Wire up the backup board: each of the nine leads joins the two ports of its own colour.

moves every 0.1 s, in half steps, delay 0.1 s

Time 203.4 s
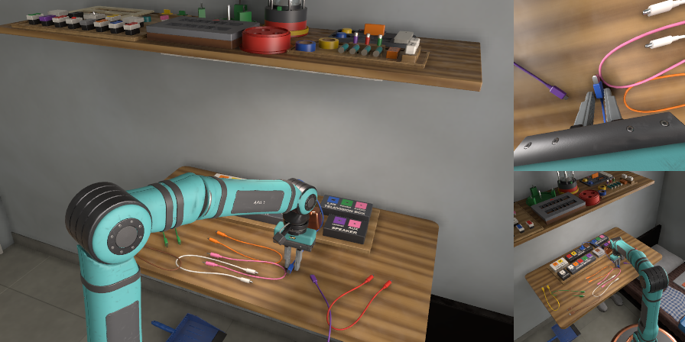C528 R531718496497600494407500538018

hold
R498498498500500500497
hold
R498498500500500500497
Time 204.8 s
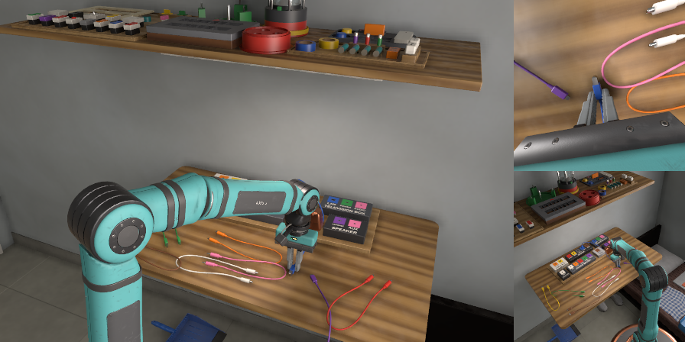C528 R532718496497600493407500538011

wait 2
R500498498502500500490
R500492498
R500482498
R500470498
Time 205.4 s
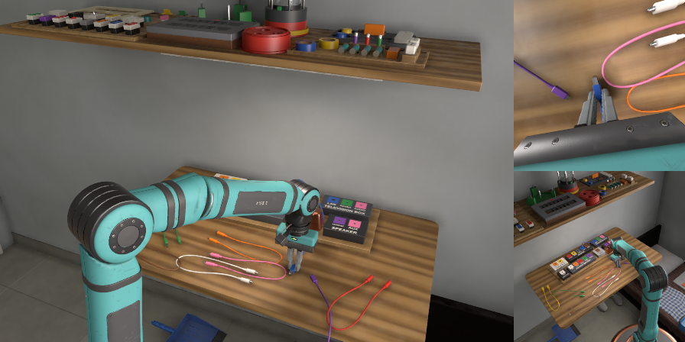C528 R532718496497600494408499538010

R500458498
R500452498
R498460498
hold
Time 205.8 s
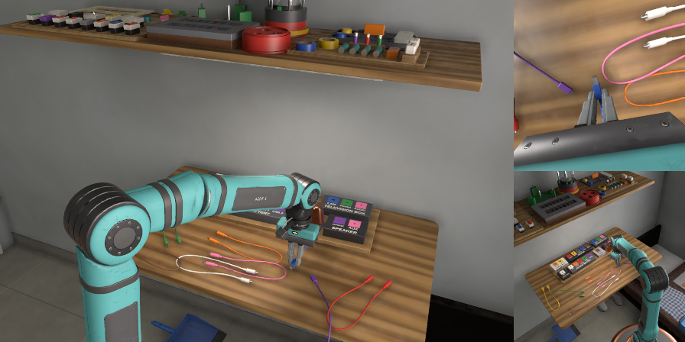C528 R532711496497600494407499538010

hold
hold
hold
hold
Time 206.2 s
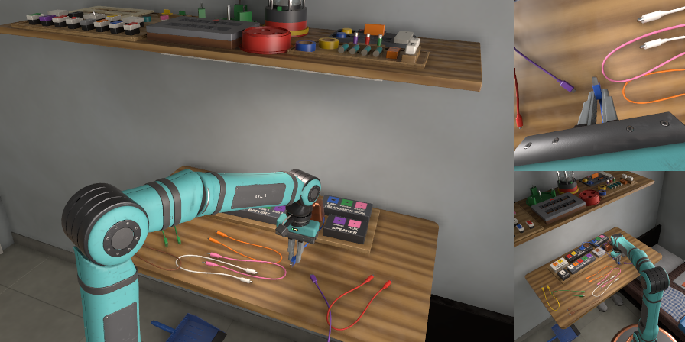C528 R532710496497600494407499538010

hold
R498498498
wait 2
R494484504500514498506
R488472512502532498500
R481456525504558496500
R475452533506580496500
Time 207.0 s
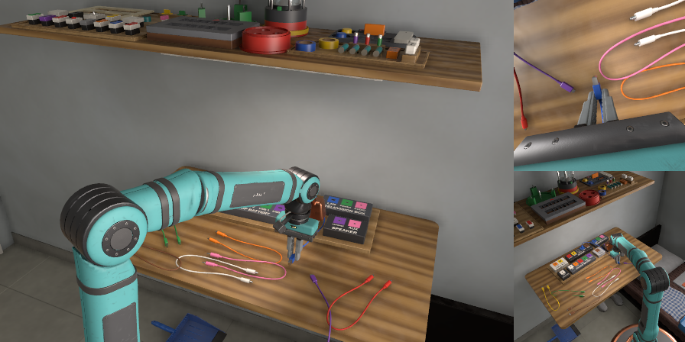C528 R531707497497600495414500551011

R469454539508594494500
R467460541508600492500
R467468543508602490500
R467474543506602490500
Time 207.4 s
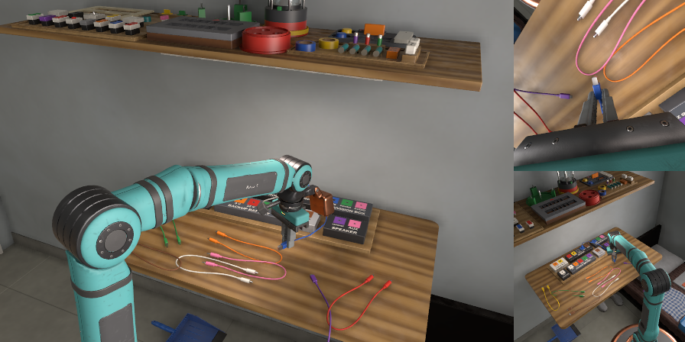C528 R526700504500600500453500588011

R469482543504602488500
R469488543502602488500
R469492543500604488500
R467494543498604488500
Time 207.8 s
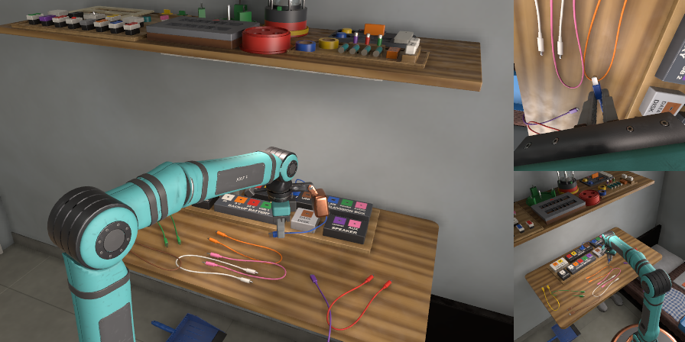C528 R521698512507600499510500599011

R467496541496604490500
R467496541494602490500
R469498541494604490500
R469498541492604492500
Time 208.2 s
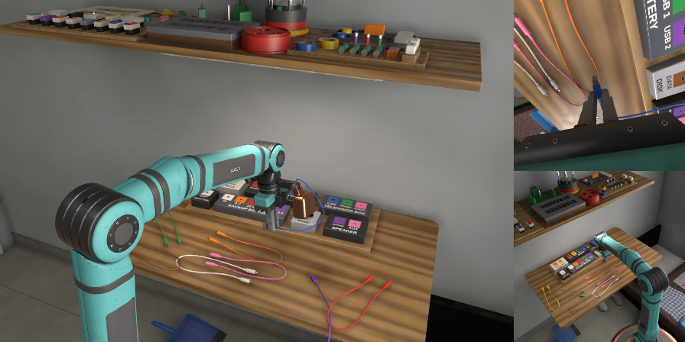C528 R517698518511599492558500581011

R469498541490604492500
R469498541488602494500
R468502545486602496500
R470510547484600499500
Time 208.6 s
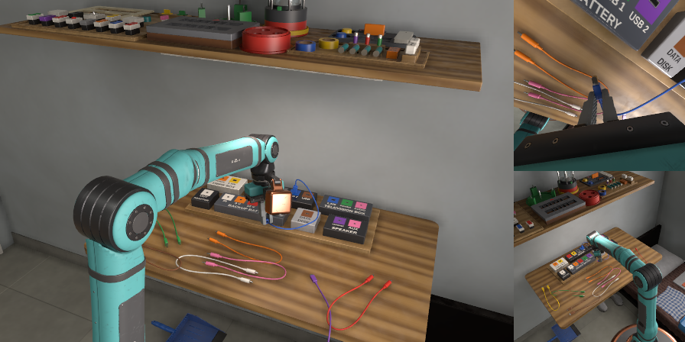C528 R511698526506598479596500528011

R474524551480594499500
R480538551476582501500
R487546542478558503500
R495544532480532505500
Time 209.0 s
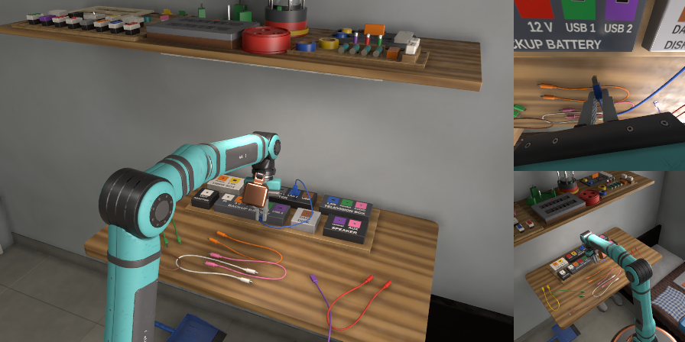C528 R507703534494594468598500480011

R499530516
R500514506494504502500
hold
R500498498
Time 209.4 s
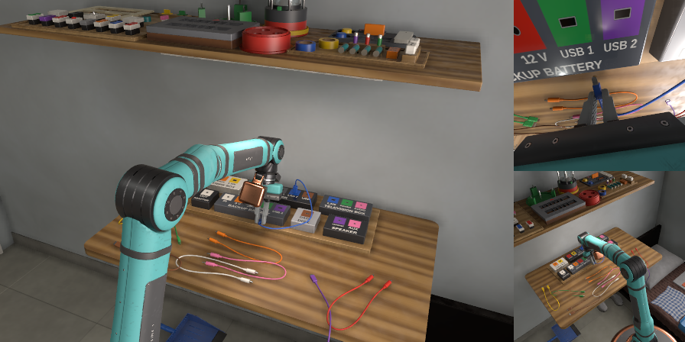C528 R507707537490592463597500474011

hold
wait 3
R502496498
hold
hold
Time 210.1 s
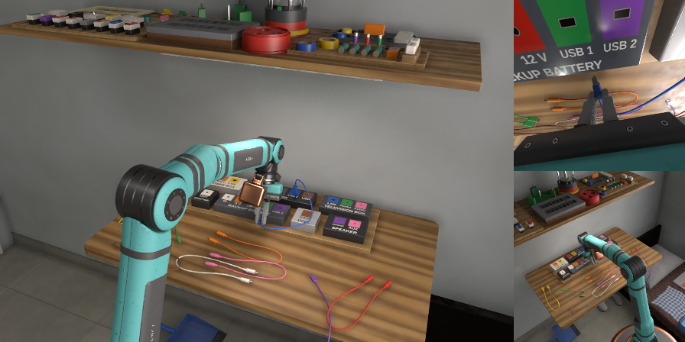C528 R507707537490592463597500474011

hold
hold
R502498506500502500508
R505498516
R507498524
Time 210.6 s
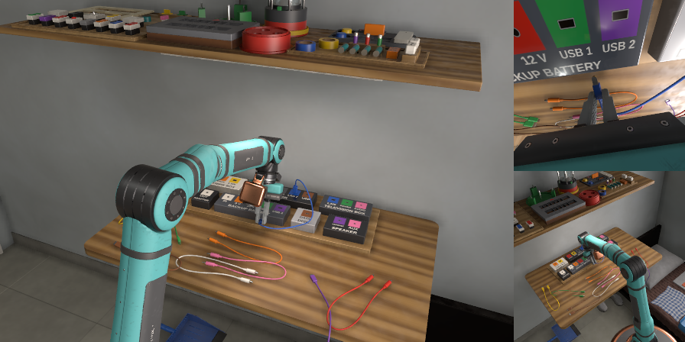C528 R508707538490592463596500474011

R507496528
R507492530
R507490532502500500508
R509490538
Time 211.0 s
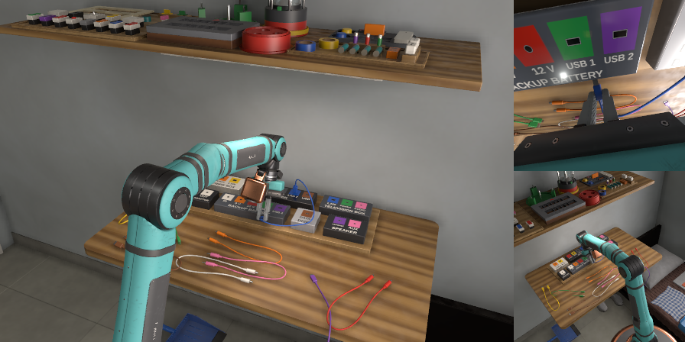C528 R509706542489592462596500473012

R509488536
R509488532
R507490530
R504492514
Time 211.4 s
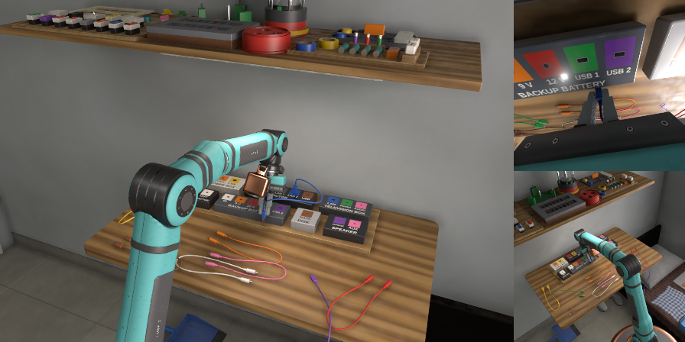C528 R511705548489592463596500473012

R500488500
R498472490
R498458490
R498462494
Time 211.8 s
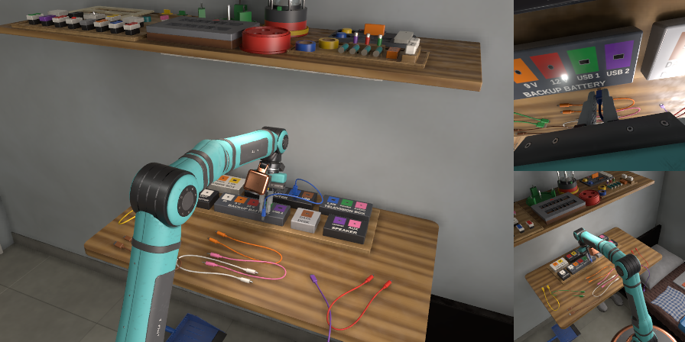C528 R510702548490593464596500473011

hold
hold
hold
hold
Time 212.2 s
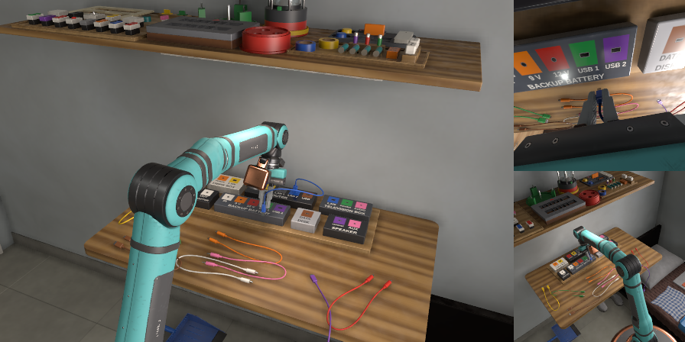C528 R510699548489592463596500473011

hold
hold
hold
hold
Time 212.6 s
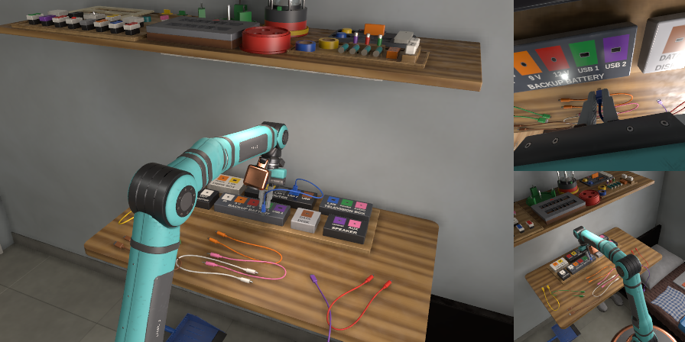C528 R510699548489592463596500473011

hold
R504484498512488496490
R508466498526476495500
R514440496546458492500
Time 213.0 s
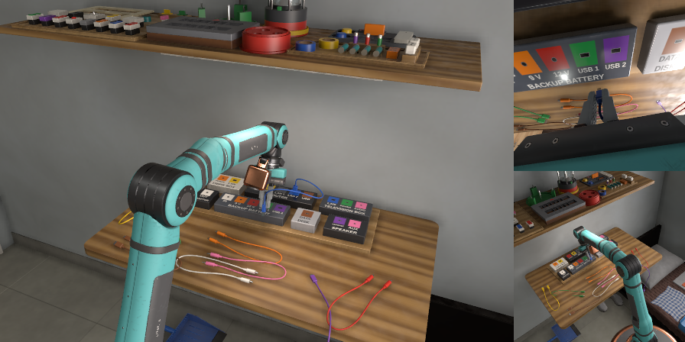C528 R511698548492594467598500478010

R522422495564444494500
R530414497574436499500
R538410499578430505500
R556416506570424512500
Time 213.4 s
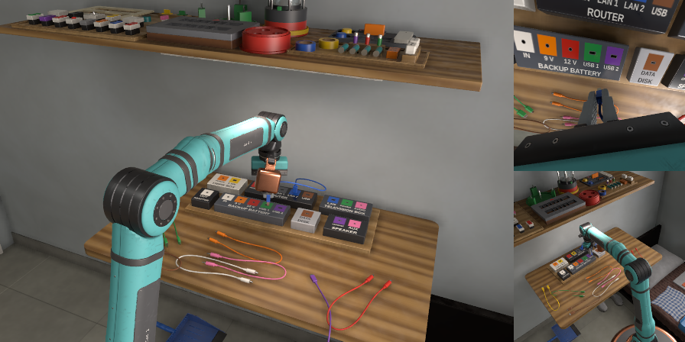C528 R514687547498600498600502507010

R579428517559420514500
R607452536532418509500
R628476552508420502500
R640494563492420492500
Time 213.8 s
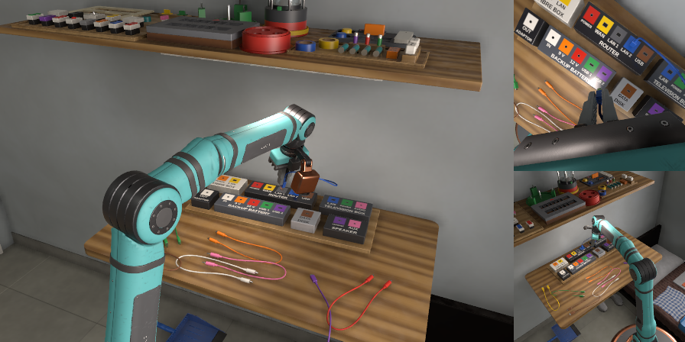C528 R527676551486596524586500551010

R642502565486422486500
R640506563487424482500
R634512559489430482500
R614534550491444484500
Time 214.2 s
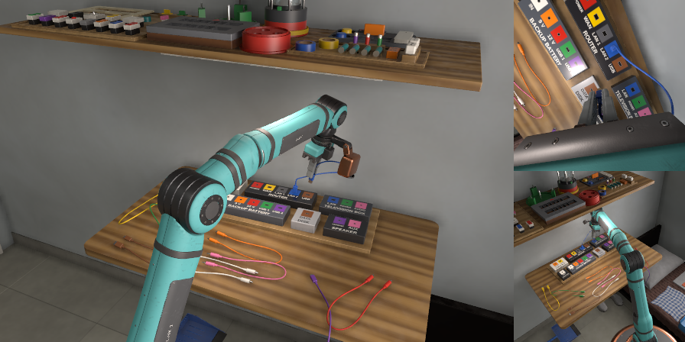C528 R551676562485598510556500583010

R591556541494460488500
R565578528496478492500
R545584518
R530580513
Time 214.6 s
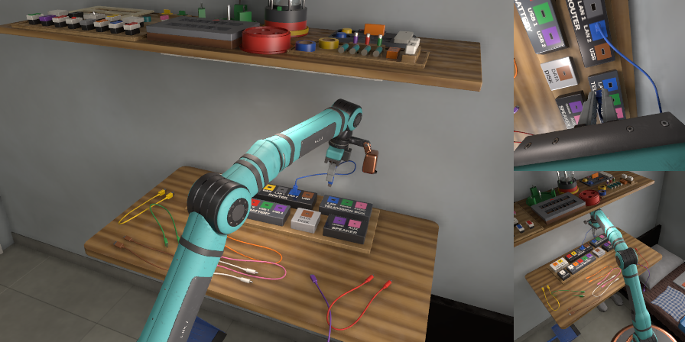C528 R566686568489599504536500593010

R520568509
R512544506
R504522502
hold
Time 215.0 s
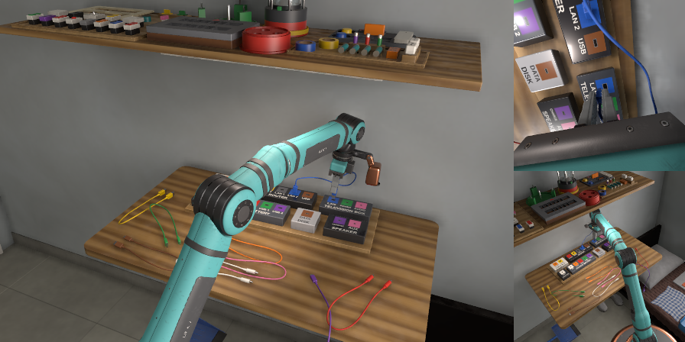C528 R570697570490599504535500594010

hold
hold
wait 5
R498504508500498498500
R499512516500498496500
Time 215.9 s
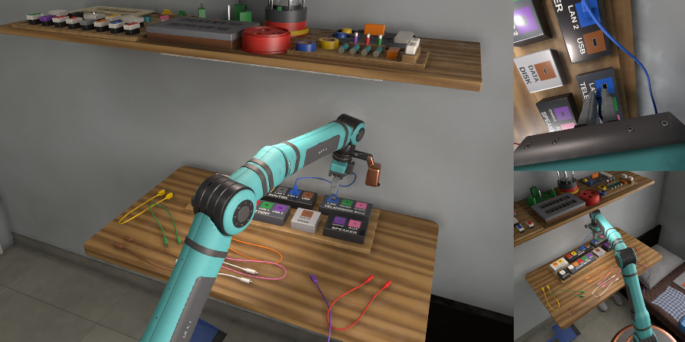C528 R570697570490599504535500594010

R501518518
R500518514
R502512506500500498500
R502506500
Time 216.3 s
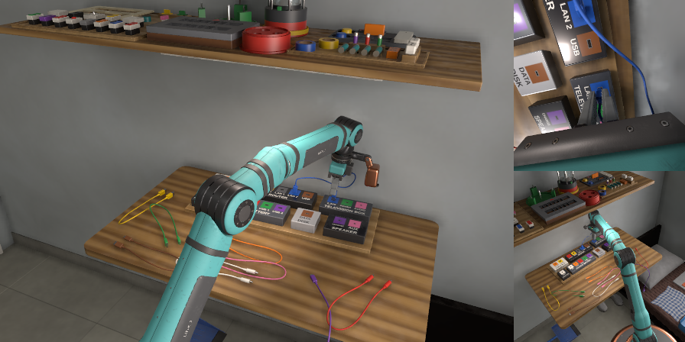C528 R570700573492600503534500594010

R502504498498500496500
R500502498498500492500
R496504500493500482500
R494508500491500474500
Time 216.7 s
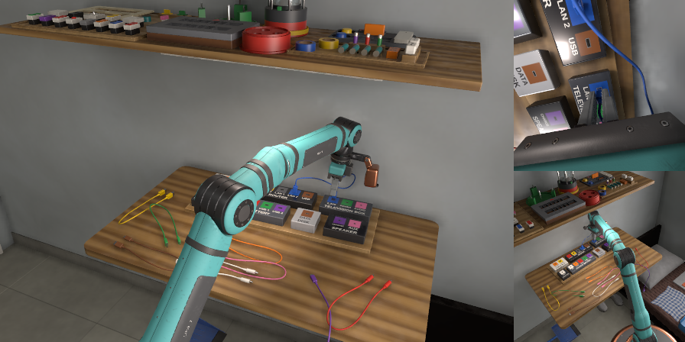C528 R570701573494600502534500594010

R494516500
R496524500496500488500
R498532500
R498536498
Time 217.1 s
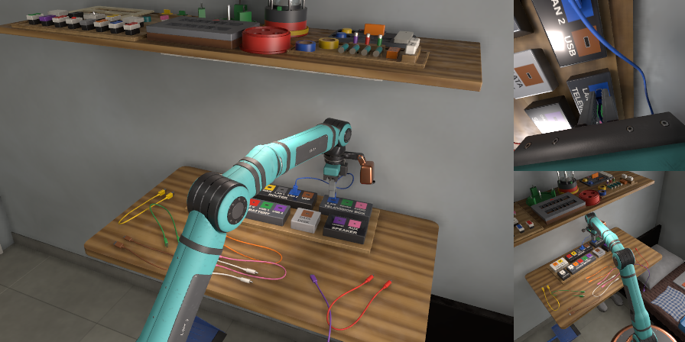C528 R570703573505600499534499594010

R500534498500500502500
R500528498
R500514498498500500500
R500502500
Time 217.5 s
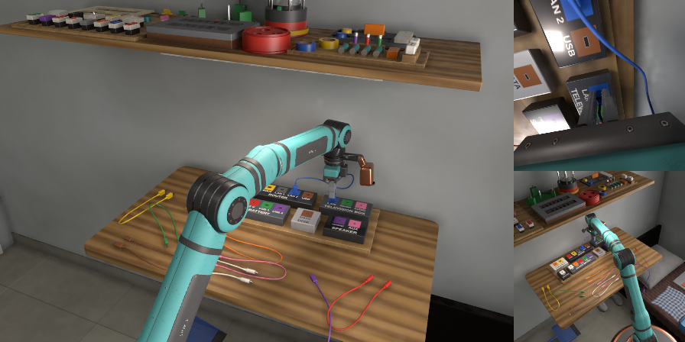C528 R570704573505600500535499594010

R498498500
hold
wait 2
R498514498500500500500
R498530498500500502500
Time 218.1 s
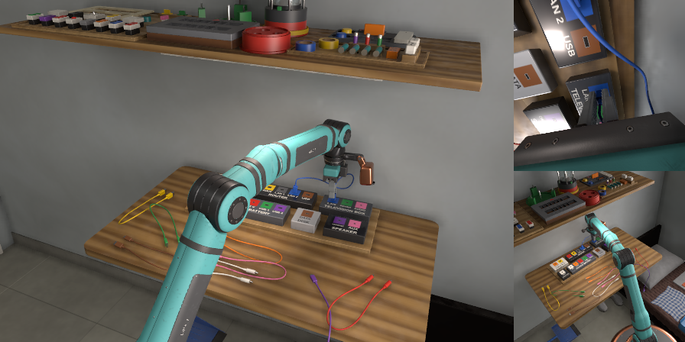C528 R570704573505600498535500594010

R498532498500500504500
hold
hold
R498530500
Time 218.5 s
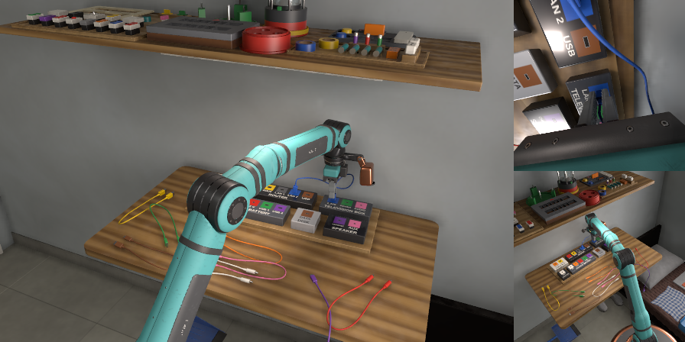C528 R570704573504600499535499594010

R498514500
R496500500498500500500
R496496500
hold
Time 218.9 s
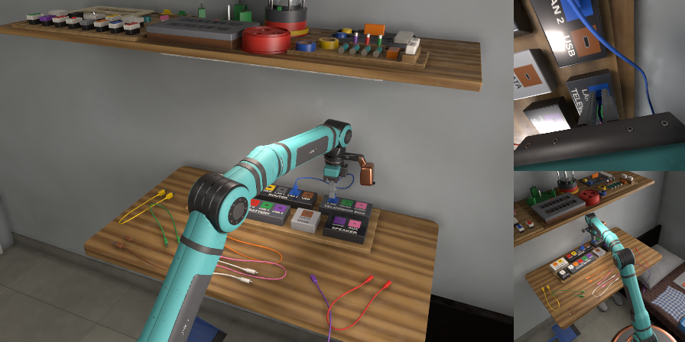C528 R570704573504600498535500594010

hold
hold
R498496498500500500510
R498496498500500500509
hold
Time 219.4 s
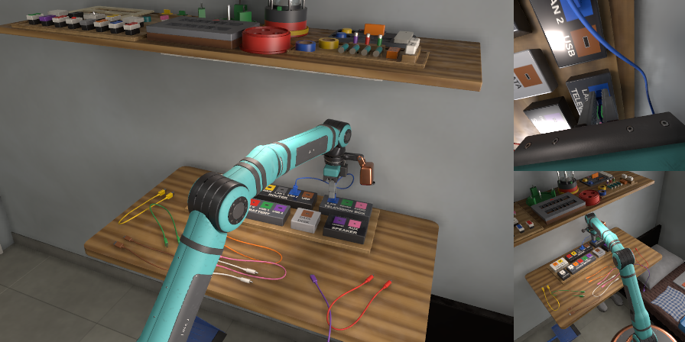C528 R570704573504600498535500594019

hold
R494484500
R488462502
R480426505
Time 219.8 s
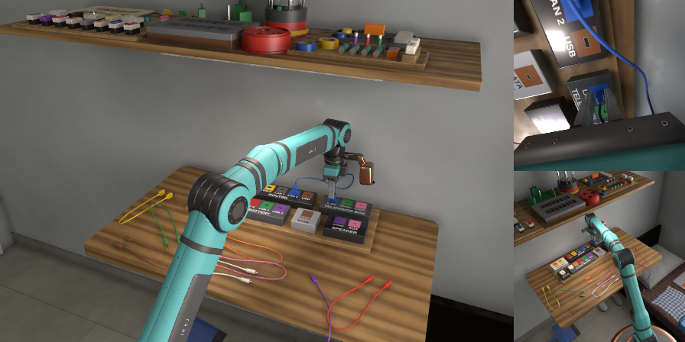C528 R569703573504600498535501594019

R474390507502500502500
R472362507
R472346507
R474352493502504502508
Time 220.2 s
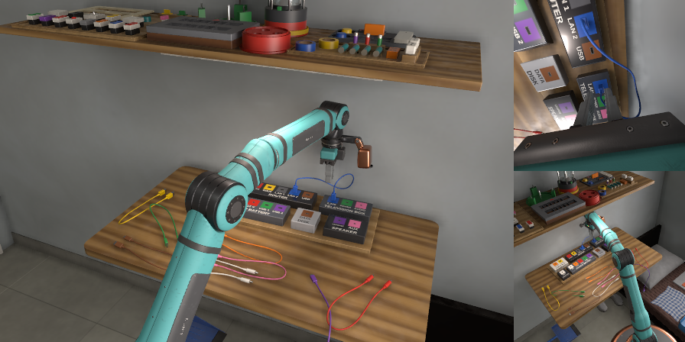C528 R566685574504600499535500594019

R473372471502510504500
R476406449502514504500
R482440441500516504500
R486472440500516502500
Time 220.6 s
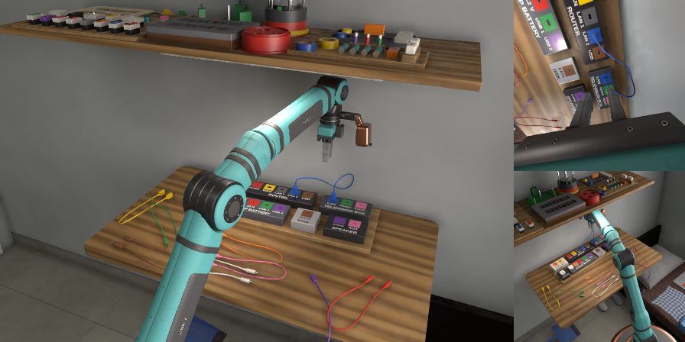C528 R561664569502600500541499591027

R490490446500516502500
R488502430500520502500
R483510401502528502500
R477524369502536502500
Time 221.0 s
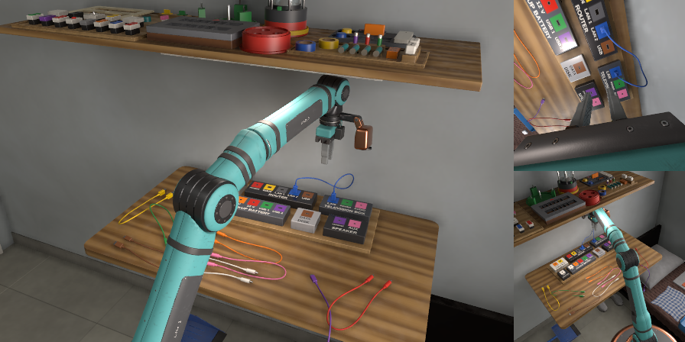C528 R560664560501600500549500587027

R475534349502540502500
R473544345500542500500
R475550345498544500500
R473554347498544500500
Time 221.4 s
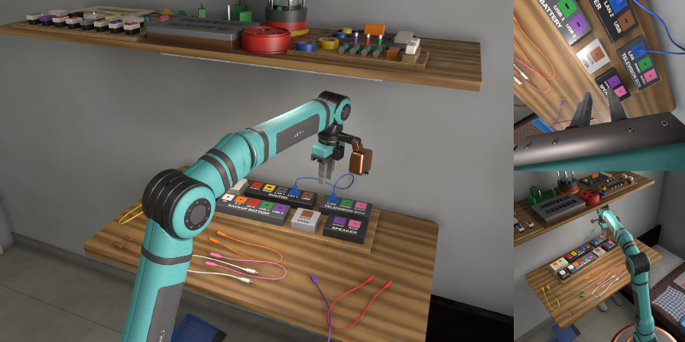C528 R556670536500600501567499574027

R473556347498544500500
R473560349498542500500
R475566351498542500500
R475572353500540500500
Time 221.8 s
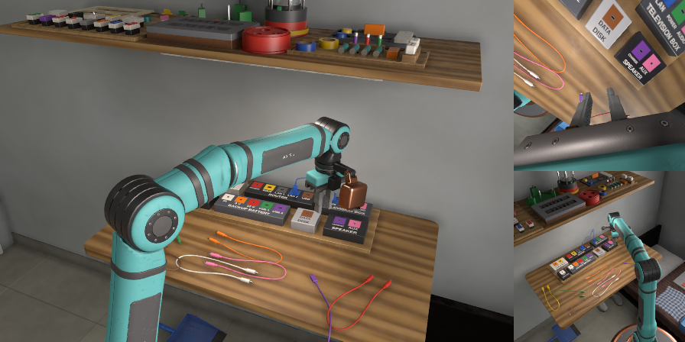C528 R551682508500600501585500552027

R475578355500540500500
R477588369498536500500
R480600387498532500500
R485602418498522500500
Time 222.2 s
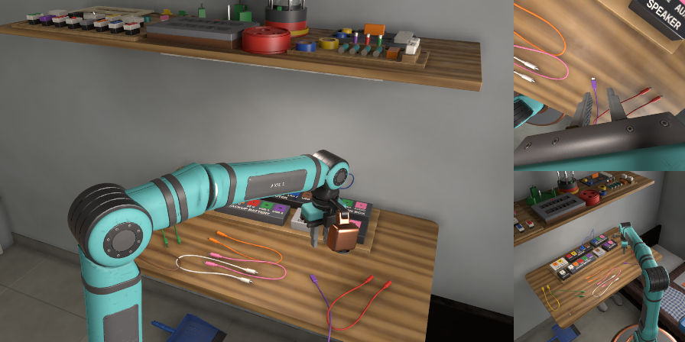C528 R548696486499600501594500533027

R490592450498514498500
R493566478
hold
R498512498
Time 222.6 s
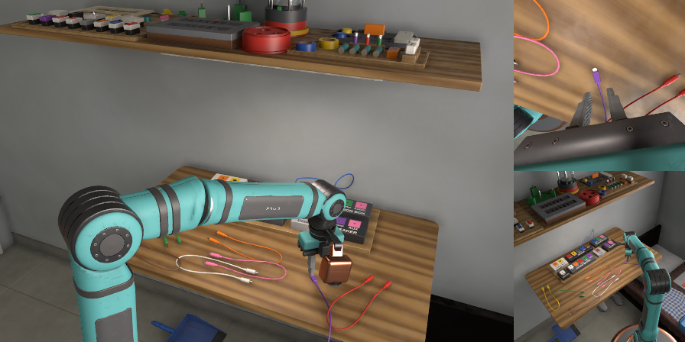C528 R546709480500600500596500527027

R498500500500500500500
hold
hold
R496514510
R493532518500498500500
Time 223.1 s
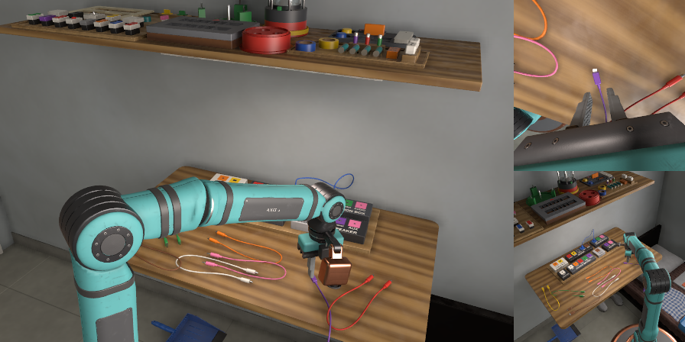C528 R546709480500600500596500527027

R493546518
R494546512
R496532504
R496518500
